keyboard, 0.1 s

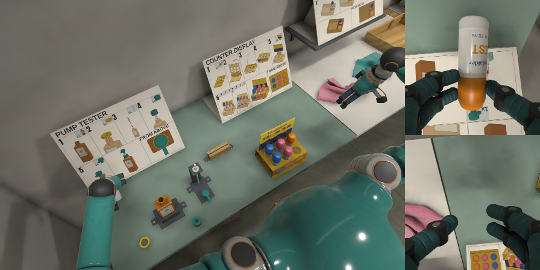R 498 753 648, -13 97 19, -88 -3 -48, 32, tips 0 -25 145, 12 24 147, -12 24 146. L -401 833 378, -32 82 47, -89 -10 -43, 26, tips 0 21 145, 12 -22 146, -12 -22 146. Base. Camera 945, -6 82 57, 100 7 0

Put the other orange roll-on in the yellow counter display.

R> x1 L> a1 r1 s1 i3 q1 j2 x15
